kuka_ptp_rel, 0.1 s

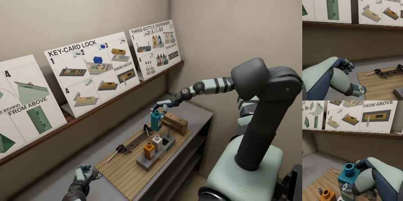R joints 136 59 47 116 18 -8 -14, 511 -125 264, -5 74 -67, 99 10 3, 39, tips 13 12 105, 18 64 105, 4 64 105, -10 64 102. L joints 134 83 50 112 32 -12 -27, 512 277 228, 11 -76 -64, -99 -14 0, 55, tips 12 -6 105, 18 -73 106, 3 -73 105, -11 -73 102. Torso joints 748. Base. Camera 54 450 866, 54 -63 -56, -76 -65 -1

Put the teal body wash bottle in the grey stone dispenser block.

R: PTP_REL {A1 -0.14, A2 3.33, A3 -1.89, A4 2.07, A5 0.07, A6 2.05, A7 -2.86}
R: GRIP(24.2)
L: PTP_REL {A1 -0.05, A2 -0.06, A3 -0.03, A4 -0.08, A5 -0.07, A6 -0.03, A7 0.00}
